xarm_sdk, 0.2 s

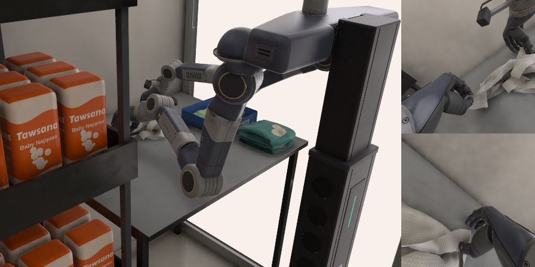R 723 -57 823, -6 -1 -100, 100 5 -6, 44, tips 15 17 124, 21 76 126, 4 77 126, -13 77 122, -27 80 110. L 589 165 871, 35 2 -94, -94 -7 -35, 0, tips 17 -45 122, 21 -56 125, 4 -55 124, -13 -51 122, -27 -53 109. Base. Camera -556 1014 1560, 61 -66 -44, -71 -70 6
right.set_servo_cartesian([722.6, -56.6, 822.5, -176.6, 0.2, 93.2])
right.set_gripper_position(391)
right.move_thumb(15.0, 17.4, 124.3)
right.move_index(21.3, 76.4, 125.7)
right.move_middle(3.8, 76.7, 125.6)
right.move_ring(-12.6, 77.1, 121.8)
right.move_little(-27.4, 79.8, 109.6)
left.set_servo_cartesian([588.9, 165.3, 871.3, -159.8, -0.3, -85.9])
left.set_gripper_position(0)
left.move_thumb(16.8, -45.2, 121.7)
left.move_index(21.5, -56.2, 125.4)
left.move_middle(3.9, -54.7, 124.4)
left.move_ring(-12.6, -50.8, 121.6)
left.move_little(-27.5, -53.0, 109.4)
base.move(0.0, 0.0, 0.0)

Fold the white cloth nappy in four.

right.set_servo_cartesian([722.5, -56.6, 815.4, -176.7, 0.2, 93.1])
right.set_gripper_position(389)
right.move_thumb(14.8, 17.1, 124.3)
right.move_index(21.3, 75.9, 125.7)
right.move_middle(3.8, 76.8, 125.5)
right.move_ring(-12.6, 77.5, 121.8)
right.move_little(-27.4, 79.6, 109.7)
left.set_servo_cartesian([589.2, 165.4, 871.2, -159.8, -0.3, -85.9])
left.move_thumb(17.2, -56.4, 117.0)
left.move_index(19.8, -45.4, 121.3)
left.move_middle(4.2, -51.1, 122.6)
left.move_ring(-12.6, -50.7, 121.7)
left.move_little(-27.4, -53.4, 109.5)
